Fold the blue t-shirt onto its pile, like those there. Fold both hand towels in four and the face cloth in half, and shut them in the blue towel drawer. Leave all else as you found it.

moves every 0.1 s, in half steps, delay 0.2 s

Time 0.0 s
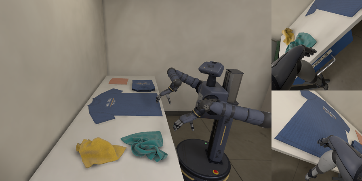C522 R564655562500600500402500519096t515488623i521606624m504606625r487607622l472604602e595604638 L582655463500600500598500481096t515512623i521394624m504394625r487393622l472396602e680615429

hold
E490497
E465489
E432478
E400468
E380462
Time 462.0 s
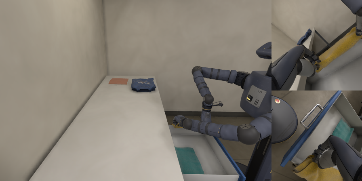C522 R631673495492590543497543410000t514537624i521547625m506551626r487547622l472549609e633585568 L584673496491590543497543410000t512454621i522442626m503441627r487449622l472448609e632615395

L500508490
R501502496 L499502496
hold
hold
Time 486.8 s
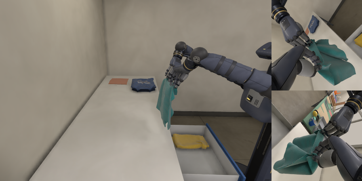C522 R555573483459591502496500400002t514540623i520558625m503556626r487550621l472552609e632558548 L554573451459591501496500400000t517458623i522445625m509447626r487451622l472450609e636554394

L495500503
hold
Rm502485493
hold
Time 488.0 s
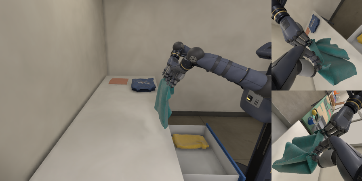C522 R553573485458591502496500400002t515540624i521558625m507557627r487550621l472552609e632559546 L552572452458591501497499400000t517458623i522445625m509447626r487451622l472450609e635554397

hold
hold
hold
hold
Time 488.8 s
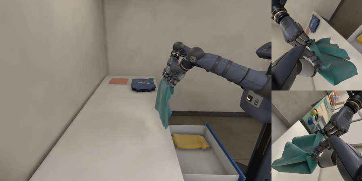C522 R553573485458591502496500400002t515540624i521558625m507557627r487550621l472552609e632559546 L552572452458591501496499400000t517458623i522445625m509447626r487451622l472450609e635554397

hold
hold
hold
hold
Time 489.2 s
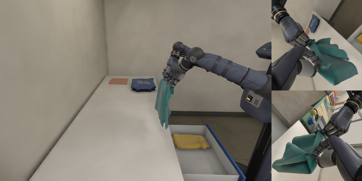C522 R553573485458591502496500400002t515540624i521558625m507557627r487550621l472552609e632559546 L552572452458591501496499400000t517458623i522445625m509447626r487451622l472450609e635554397

hold
B502500500
B509500500
R500500500 B520500500
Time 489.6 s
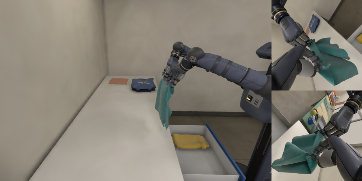C522 R553573485458591502496500400002t515540624i521558625m507557627r487550621l472552609e632559546 L552572452458591501496499400000t517458623i522445625m509447626r487451622l472450609e635554397

B532500500
B543500500
B551500500
B557500500
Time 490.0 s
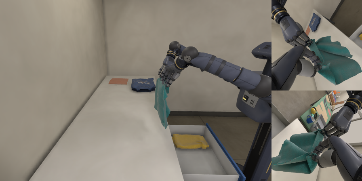C522 R540572485457590502496500400002t515540624i521558625m507557627r487550621l472552609e619559547 L539572452457590501496499400000t517458623i522445625m509447626r487451622l472450609e622554397

B561500500
B562500500
B559500500
B555500500
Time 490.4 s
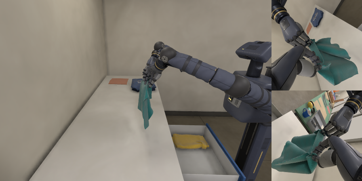C522 R514572485458591502496500400002t515540624i521558625m507557627r487550621l472552609e593559547 L513572452458591501496499400000t517458623i522445625m509447626r487451622l472450609e596554397

B548500500
B540500500
B529500500
B517500500
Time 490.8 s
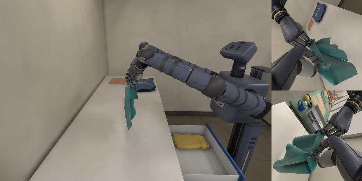C522 R494573485458591502496500400002t515540624i521558625m507557627r487550621l472552609e576559547 L493573452458591501496499400000t517458623i522445625m509447626r487451622l472450609e579554397

hold
hold
hold
hold
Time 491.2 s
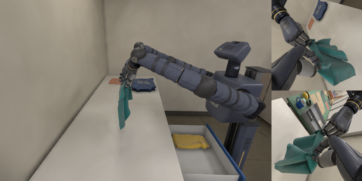C522 R488573485458591502496500400002t515540624i521558625m507557627r487550621l472552609e568559547 L487573452458591501496499400000t517458623i522445625m509447626r487451622l472450609e571554397

hold
hold
hold
hold
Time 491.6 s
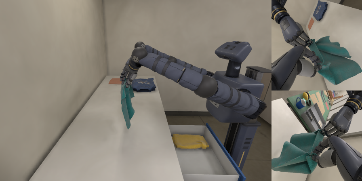C522 R489573485458591502496500400002t515540624i521558625m507557627r487550621l472552609e568559547 L488573452458591501496499400000t517458623i522445625m509447626r487451622l472450609e571554397

hold
hold
hold
R496504501 L496504501
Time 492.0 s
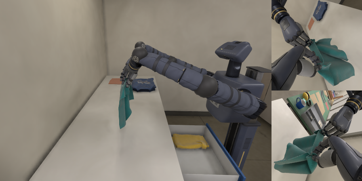C522 R489572485458591502496500400002t515540624i521558625m507557627r487550621l472552609e568559547 L488572452458591501496499400000t517458623i522445625m509447626r487451622l472450609e571554397

R493508503 L493508503
R491512504 L491512504
R489512504 L489514504
R489514504 L489514502
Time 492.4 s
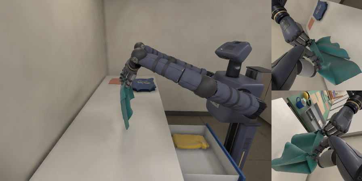C522 R488574485458591502496500400002t515540624i521558625m507557627r487550621l472552609e568560546 L487574453458591501496499400000t517458623i522445625m509447626r487451622l472450609e570555398

R491514502 L489514502
R491514502 L491514502
R491516504 L491516504
R493518505 L491516504
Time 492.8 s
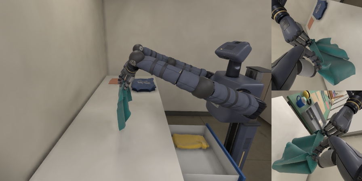C522 R485577486458591502496500400002t515540624i521558625m507557627r487550621l472552609e567561545 L484577453458591501496499400000t517458623i522445625m509447626r487451622l472450609e569557400

R493518505 L493518505
R495518503 L495518503
R496518501 L496520501
R498520500 L498520500
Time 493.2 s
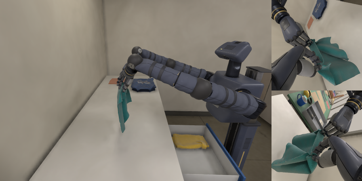C522 R484581487458591502496500400002t515540624i521558625m507557627r487550621l472552609e566563546 L483581454458591501496499400000t517458623i522445625m509447626r487451622l472450609e568558401

R500522500 L498522500
R502524502 L500522500
R504522501 L504524501
R506522501 L508524500502502498500
